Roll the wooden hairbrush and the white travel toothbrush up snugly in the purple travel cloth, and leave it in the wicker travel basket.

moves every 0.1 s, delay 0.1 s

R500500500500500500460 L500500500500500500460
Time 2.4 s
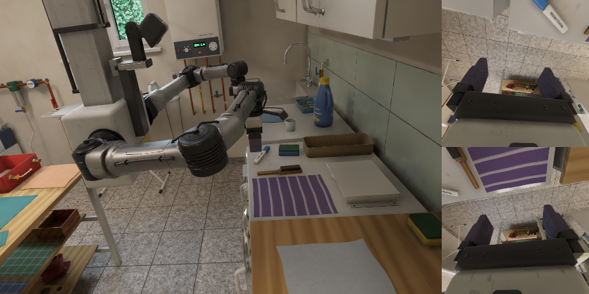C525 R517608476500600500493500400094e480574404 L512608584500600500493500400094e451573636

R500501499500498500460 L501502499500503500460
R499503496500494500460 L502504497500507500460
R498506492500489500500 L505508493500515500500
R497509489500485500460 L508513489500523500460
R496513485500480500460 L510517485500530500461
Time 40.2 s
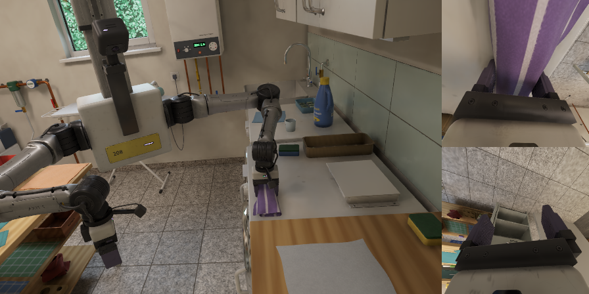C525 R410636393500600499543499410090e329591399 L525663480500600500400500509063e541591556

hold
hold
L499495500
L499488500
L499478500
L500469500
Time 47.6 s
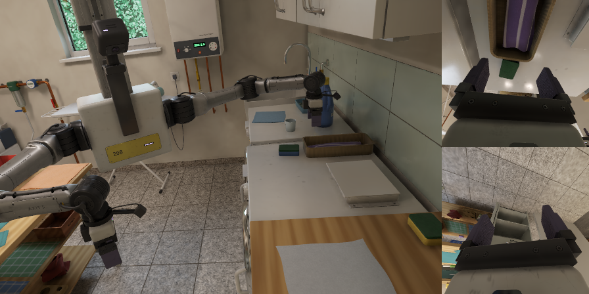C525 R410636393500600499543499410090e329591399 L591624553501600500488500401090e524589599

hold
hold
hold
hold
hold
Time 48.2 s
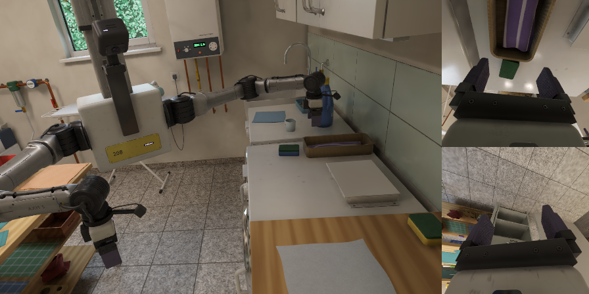C525 R410636393500600499543499410090e329591399 L591624553501600500488500401090e524589599

done
